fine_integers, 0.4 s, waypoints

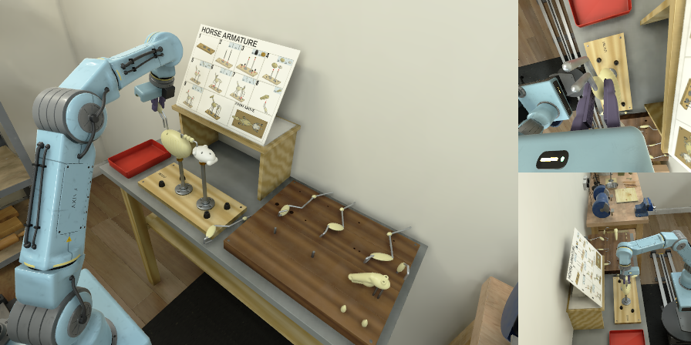R 565 276 288, 1 32 -95, 100 -1 1, 14. Base. Camera 67 -491 714, 64 47 -61, 62 -78 6
56485,27574,28841,-20566,-20416,-3538,1399,0,0,0

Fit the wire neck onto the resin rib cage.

56497,27631,27747,-20573,-20417,-3525,0,-1,-9,0
